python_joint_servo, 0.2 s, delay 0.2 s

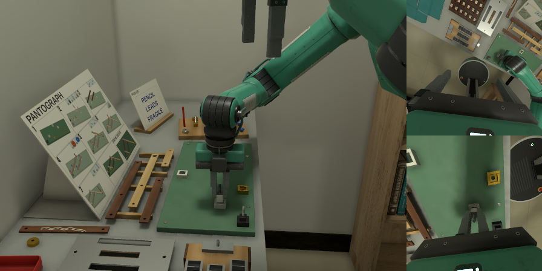R joints 36 30 -57 105 -133 100 -15, 500 -137 836, -1 -1 -100, -95 30 1, 15. L joints 91 26 -65 108 100 -114 85, 493 74 1237, 0 0 -100, 0 -100 0, 110. Torso joints 718. Base. Camera 723 698 1361, -20 -90 -40, -98 21 0
right.servo_j([0.635, 0.528, -0.998, 1.836, -2.325, 1.744, -0.258])
right.gripper.move(0.015)
left.servo_j([1.594, 0.451, -1.134, 1.889, 1.739, -1.988, 1.479])
left.gripper.move(0.110)
torso.move(0.718)
base.move(0.000, 0.000, 0.000)

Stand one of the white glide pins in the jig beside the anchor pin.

right.servo_j([0.626, 0.530, -1.007, 1.826, -2.338, 1.721, -0.266])
right.gripper.move(0.000)
